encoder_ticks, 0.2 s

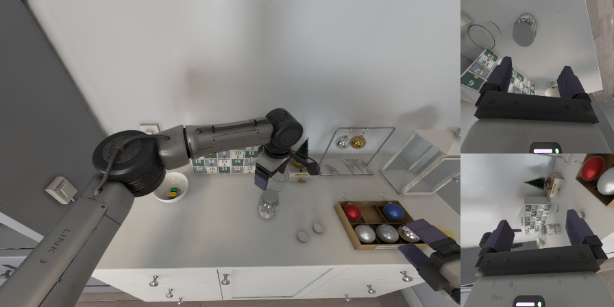R joints 5 66 -8 122 45 -24 -83, 525 -357 1086, 90 39 -21, -7 -35 -93, 94. L joints 99 9 -95 69 99 -90 -61, 602 1 1115, 0 0 -100, -87 50 0, 82. Torso joints 369. Base. Camera 240 23 1524, 70 20 -68, 28 -96 0
2101,2804,1959,3441,2558,1773,1101,94,3173,2156,972,2835,3180,1020,1359,82,369,0,0,2048

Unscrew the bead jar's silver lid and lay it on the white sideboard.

2126,2723,1910,3441,2438,1783,1037,94,3157,2149,972,2824,3161,1028,1264,82,369,0,0,2048
